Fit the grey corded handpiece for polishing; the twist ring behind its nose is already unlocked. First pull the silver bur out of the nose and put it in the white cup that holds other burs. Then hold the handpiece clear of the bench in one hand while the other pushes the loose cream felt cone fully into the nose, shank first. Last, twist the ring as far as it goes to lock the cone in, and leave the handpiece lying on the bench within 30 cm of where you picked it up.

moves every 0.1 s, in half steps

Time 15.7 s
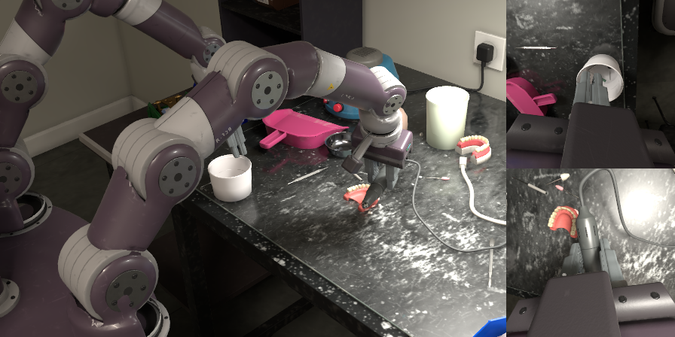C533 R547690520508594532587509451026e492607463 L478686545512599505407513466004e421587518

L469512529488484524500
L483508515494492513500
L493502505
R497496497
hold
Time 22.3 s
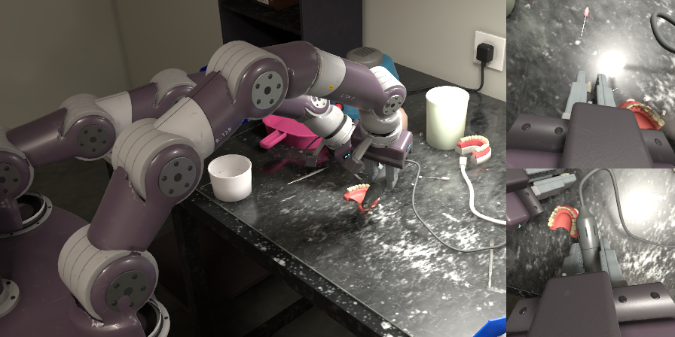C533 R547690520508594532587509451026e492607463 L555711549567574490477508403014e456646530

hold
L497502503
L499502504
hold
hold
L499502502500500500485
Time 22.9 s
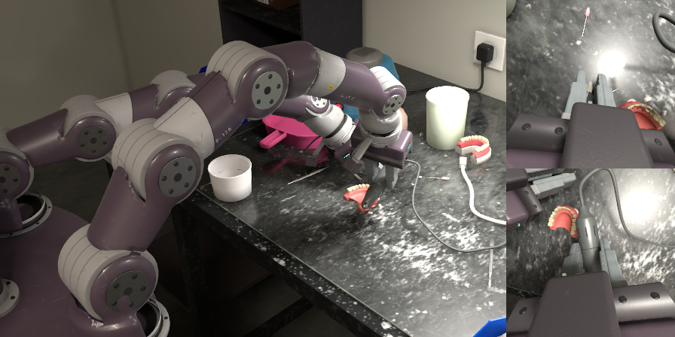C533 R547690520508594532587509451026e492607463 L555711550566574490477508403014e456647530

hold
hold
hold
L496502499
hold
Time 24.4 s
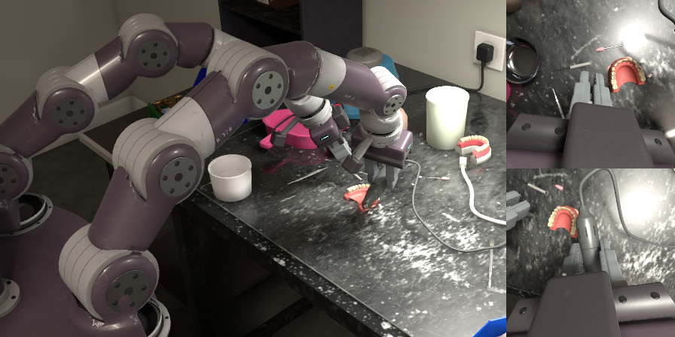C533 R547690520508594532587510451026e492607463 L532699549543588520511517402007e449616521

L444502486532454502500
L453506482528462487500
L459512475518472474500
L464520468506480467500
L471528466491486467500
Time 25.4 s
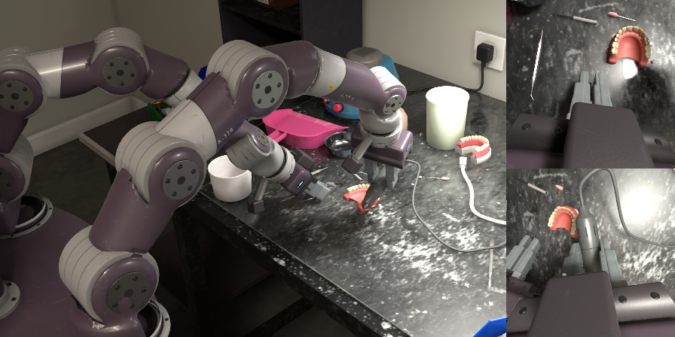C533 R547690520508594532587509451026e492607463 L519711539556574538548508413007e439617509

hold
L497500500500500500510
L497500500501500498507
hold
hold
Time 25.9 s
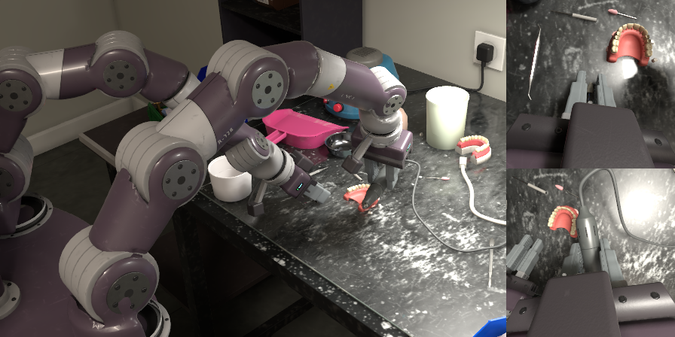C533 R547690520508594532587509451026e492607463 L519711539556574537548508413014e439618509

hold
L497498500
hold
hold
L497484503507498503500
L496472505515494510500
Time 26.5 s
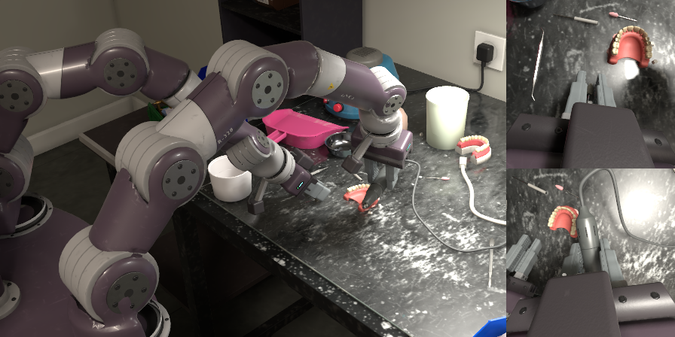C533 R547690520508594532587509451026e492607463 L519709540555573541549512413014e439617508

L492472507520488526500
L488480508519484543511
L483490502496486553500
L482496493469490552500
L486496486452498538500
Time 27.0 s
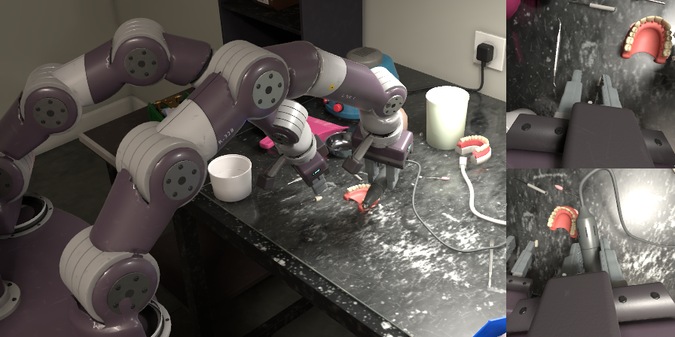C533 R547690520508594533587509451026e492607463 L516705540518590540548528417025e449613507

L491496482443506523500
L497492485448510510500
L502490488460510502500
L501492496476506498500
L498496499
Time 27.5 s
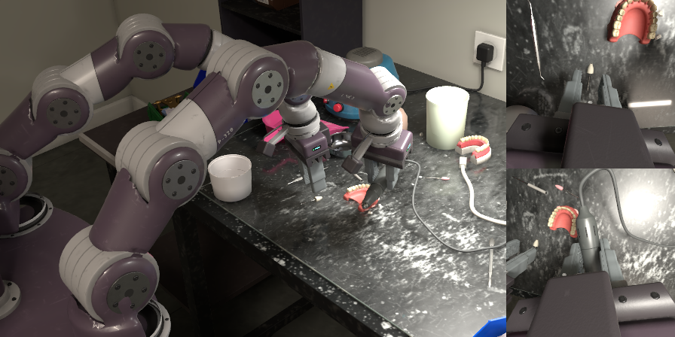C533 R547690520508594532587509451026e492607463 L516704537513599507541501409025e449615517

hold
hold
L502512501500496500493
L506526502500492500500
L506530502500492500500
L504528501
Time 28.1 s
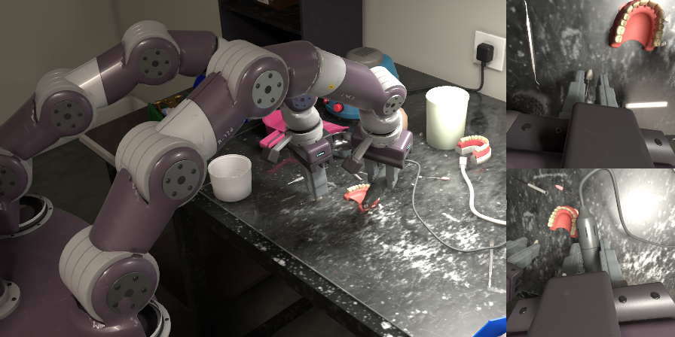C533 R547690520508594532587509451026e492607463 L517709538512599506545500411018e451619518

L500522500498498499500
L498516499
L497512500
L497510500
hold
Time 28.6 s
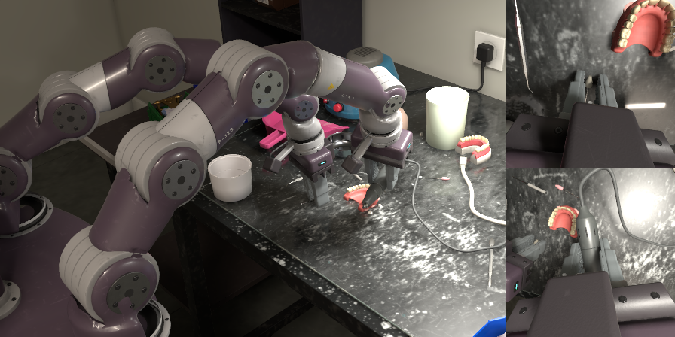C533 R547690520508594532587509451026e492607463 L517713538512599506546499411018e452622518

L498504499
L498504499500500500481
hold
hold
L498504499
hold
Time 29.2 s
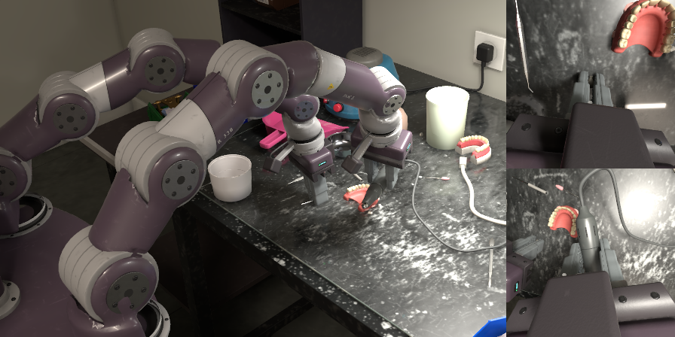C533 R547690520508594532587509451026e492607463 L517713538512599506546500411009e452622518

hold
L497500497
L499478492501500498500
L498452483501506496500
L500446472506526489500
L500460462511546483500
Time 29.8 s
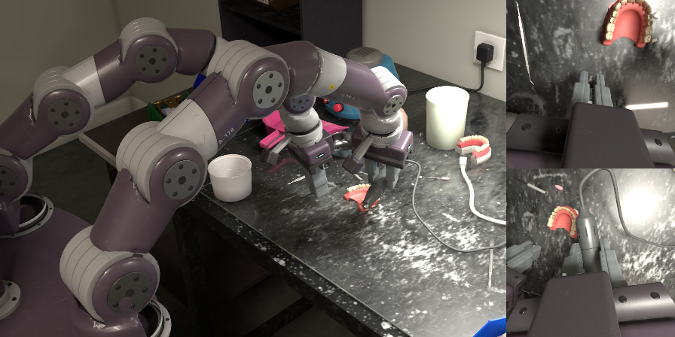C533 R547690520508594532587510451026e492607463 L518706534517598507538500408009e449615516

L501472457515558481500
L503476458518560481500
L503480458521560481500
L501482460522560482500
L501484460523558480500
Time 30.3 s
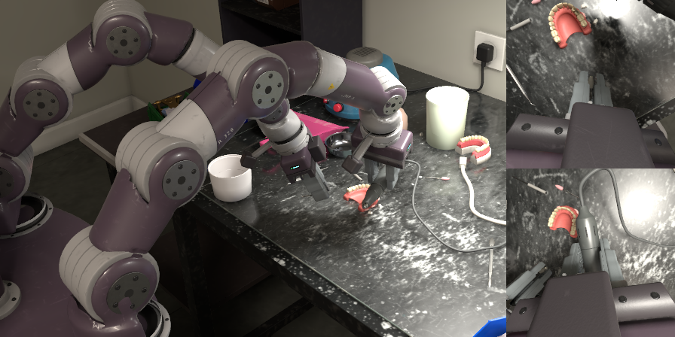C533 R547690520508594532587510451026e492607463 L519700523539592508484515402009e442604509

L503484461526556480500
L504484460529556480500
L504486460531556481500
L503488458533554481500
L503488458533552478500
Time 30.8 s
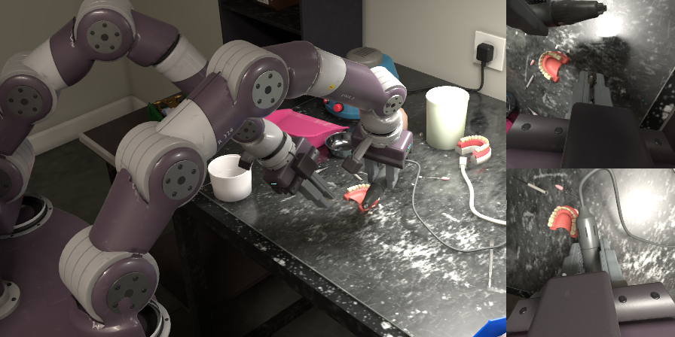C533 R547690520508594532587509451026e492607463 L520697513559581506444546431009e438600504

L504486454531552474500e497494488
L504486450527554473500e503498493
L507488449524554470500e507506501
L506490448518556468500e509514508
L506488448512558466500e515522517
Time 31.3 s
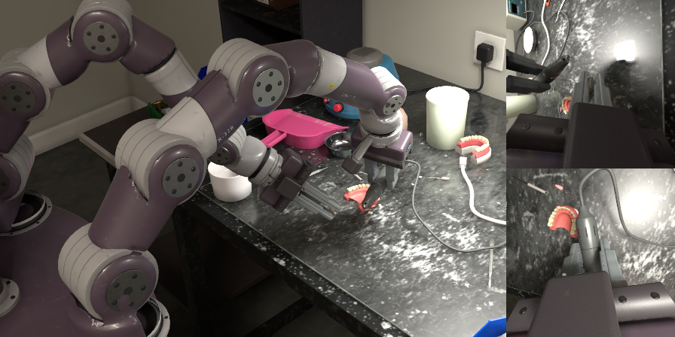C533 R547690520508594532587510451026e492607463 L522693499578562489437575478009e438600503

L504488450506558467500e521528525
L505490453503558467500e525534533
L505492458501558467500e532544536
L506492467501554467500
L508494478501546470500
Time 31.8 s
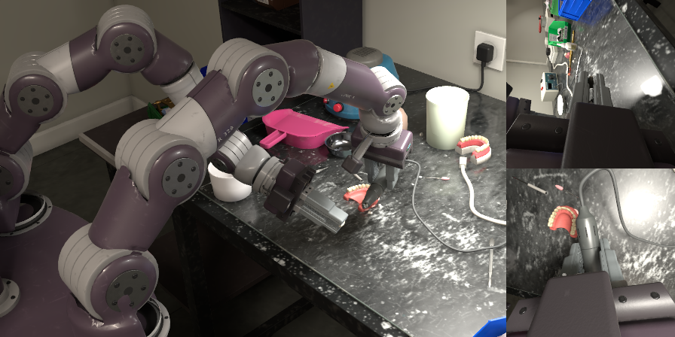C533 R547690520508594532587509451026e492606463 L524691487577538449461591510009e444609510

L512498489502532478500
L517500501501518486500
L521502509501508493500
L520504513
L510502510
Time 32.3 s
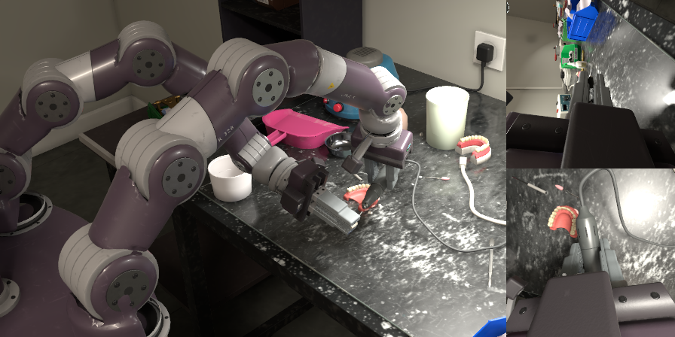C533 R547690520508594532587509451026e492606463 L529691487571530437474595516009e449617515

L502498504
hold
hold
L502500501
L505500504
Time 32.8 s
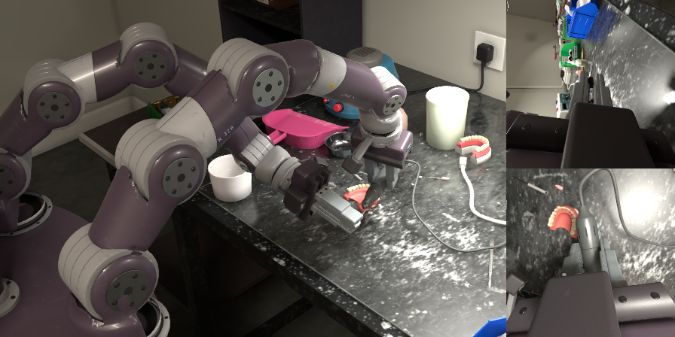C533 R547690520508594532587509451026e492606463 L531692487572530437474595516009e449618515

L503500505
L501498506
L498496506
L496496505
L495498503
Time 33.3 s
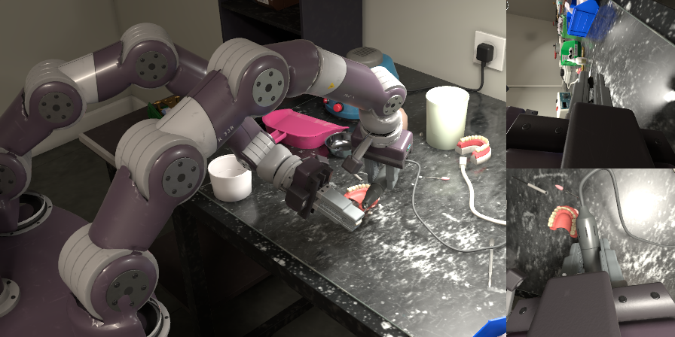C533 R547690520508594532587509451026e492606463 L531692489572530437474595516009e450618516

L495498503
L495496503
L495496503
L495496503
L496498505
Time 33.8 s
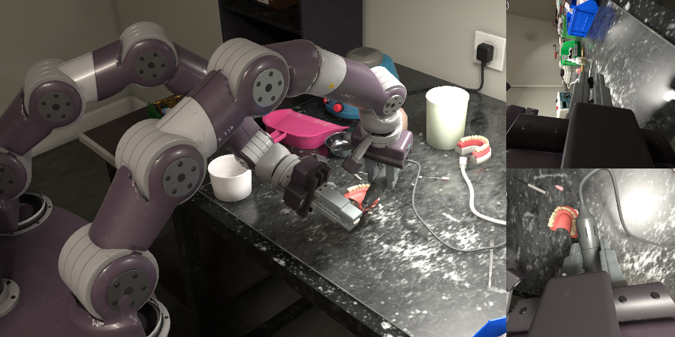C533 R547690520508594533587510451026e492606463 L530691490572530437474595516009e449618516

L500498503
L506498502
hold
hold
hold
L497498500
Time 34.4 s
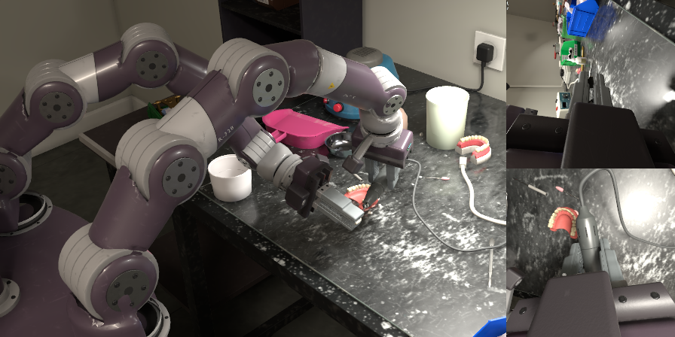C533 R547690520508594533587509451026e492606463 L531692490571530437474595516009e449619516

L497498497
hold
L499496502
hold
L497496503
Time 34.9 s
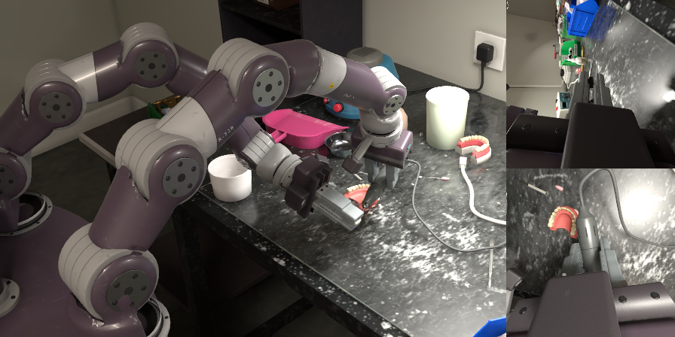C533 R547690520508594533587509451026e492606463 L531692489572530437474595516009e449618516

L496498505
hold
L495496503
hold
L496496505
